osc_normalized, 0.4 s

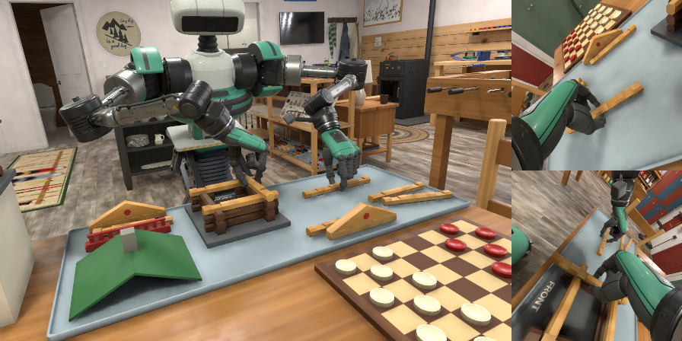R 553 -65 78, 2 1 -100, 0 100 1, 6, tips 15 33 125, 15 61 125, 7 45 63, -10 43 56, -22 42 51. L 562 170 23, 0 1 -100, -100 -1 0, 12, tips 15 -28 125, 15 -66 126, 6 -43 74, -10 -40 66, -22 -39 59. Base. Camera 1216 -326 340, -88 36 -32, 40 91 -6

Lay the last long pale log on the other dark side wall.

[0.001, 0.000, -0.007, 0.000, 0.000, 0.000, 0.81, -0.006, -0.063, 0.014, -0.007, 0.062, 0.013, 0.000, 0.000, 0.000, 0.008, -0.001, 0.000, 0.000, 0.000, 0.000, 0.000, 0.000, 0.000, 0.000, 0.000, 0.000, 1.00, 0.000, -0.020, -0.005, 0.006, 0.039, 0.001, 0.000, 0.000, 0.000, 0.000, 0.000, 0.000, 0.000, 0.000, 0.000, 0.000, 0.000, 0.000]
